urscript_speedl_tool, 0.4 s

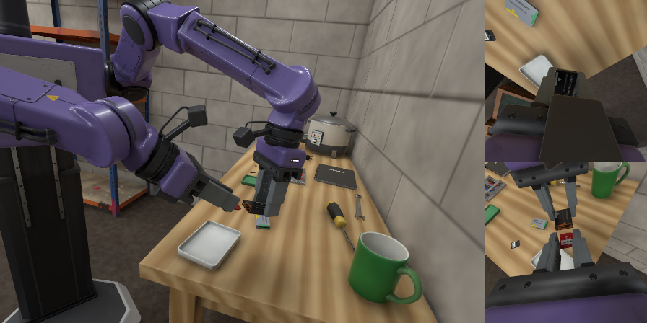R -6 199 379, 76 55 34, 41 0 -91, 23. L 72 225 418, -8 100 -3, 41 0 -91, 34. Camera 343, 4 32 95, 99 -11 0

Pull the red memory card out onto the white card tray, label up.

speedl(in_tool([-0.014, -0.012, 0.006, 0.01, 0.02, -0.02]), a=5) # right
rq_move(255) # right
speedl(in_tool([0.053, 0.027, 0.040, 0.01, 0.20, 0.00]), a=5) # left
rq_move(255) # left
